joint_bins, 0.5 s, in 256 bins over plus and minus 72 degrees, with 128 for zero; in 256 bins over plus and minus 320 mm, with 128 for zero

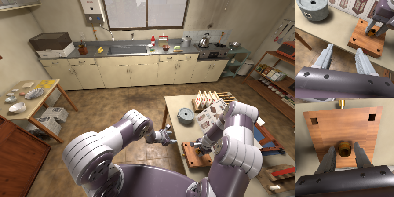R joints 20 51 21 108 33 0 14, 366 -304 837, 1 -1 -100, 92 39 1, 46. L joints -30 9 86 71 145 38 10, 392 -98 925, 40 -65 -64, -85 -53 0, 57. Torso joints 792. Base. Camera 23 13 1670, 69 13 -71, 18 -98 0

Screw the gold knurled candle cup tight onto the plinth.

128 129 128 128 75 127 76 125 128 128 128 128 128 128 128 154 128 128 128 128
